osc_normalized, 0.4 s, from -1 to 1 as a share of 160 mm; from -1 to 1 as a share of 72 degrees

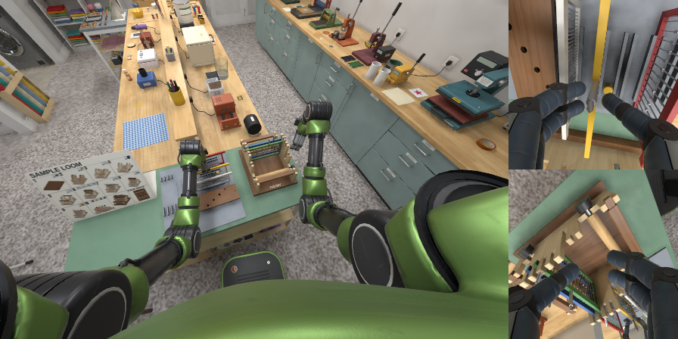R 593 -295 265, -7 22 -97, -92 37 14, 30, tips 0 -24 146, 12 23 147, -12 23 147. L 613 154 134, -8 -10 -99, 98 18 -10, 17, tips 0 18 145, 12 -16 146, -12 -16 147. Base. Camera 102 -12 899, 51 -9 -85, -17 -99 0

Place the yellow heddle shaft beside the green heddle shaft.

[0.000, 0.000, 0.000, 0.000, 0.000, 0.000, 0.53, 0.000, 0.000, 0.000, 0.000, 0.000, 0.000, 0.000, 0.000, 0.000, 0.001, -0.005, -0.011, 0.000, 0.000, 0.000, 0.81, 0.000, -0.023, 0.001, 0.000, 0.026, 0.000, 0.000, 0.026, 0.000, 0.000, 0.000, 0.000]
